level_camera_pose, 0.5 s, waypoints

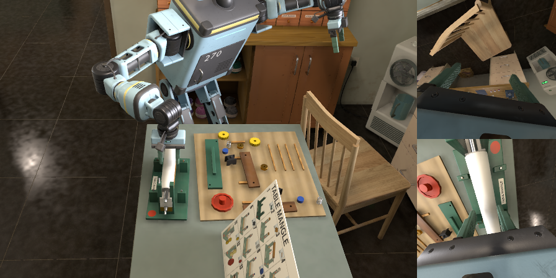R -103 983 1024, 0 100 0, -100 0 -1, 46. L 600 817 1611, 32 94 -14, 43 -1 90, 110. Base. Camera 1128, 2 65 76, 100 -4 0
R474746506500600500400500499046 L650704653532594486543499590110 B500500500

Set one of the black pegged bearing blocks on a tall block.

R489744515500600500411500454046
